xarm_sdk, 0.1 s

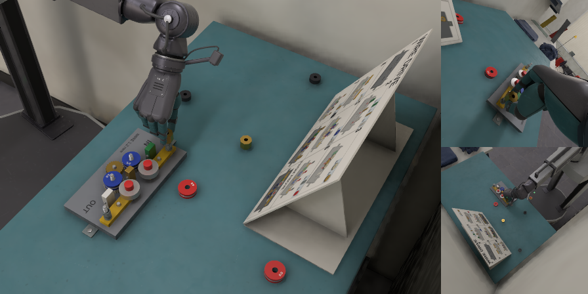R 689 45 74, 0 0 -100, 33 -95 0, 4, tips 17 30 122, 16 65 123, 7 32 70, -8 29 64, -17 31 56. Base. Camera 1230 -417 890, -41 48 -77, 75 66 1
arm.set_servo_cartesian([689.2, 45.0, 74.3, 179.8, -0.1, 19.0])
arm.set_gripper_position(32)
arm.move_thumb(16.5, 30.0, 121.8)
arm.move_index(16.1, 64.8, 122.7)
arm.move_middle(6.6, 32.3, 70.2)
arm.move_ring(-7.7, 28.5, 64.4)
arm.move_little(-16.7, 30.7, 56.4)
base.move(0.0, 0.0, 0.0)

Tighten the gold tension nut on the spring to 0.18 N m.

arm.set_servo_cartesian([688.9, 45.9, 76.2, 179.9, 0.2, 25.6])
arm.set_gripper_position(30)
arm.move_thumb(15.7, 30.6, 121.7)
arm.move_index(16.5, 65.3, 122.6)
arm.move_middle(6.6, 32.3, 71.2)
arm.move_ring(-8.0, 28.5, 65.4)
arm.move_little(-16.2, 30.8, 57.2)
base.move(0.2, 0.1, 0.0)
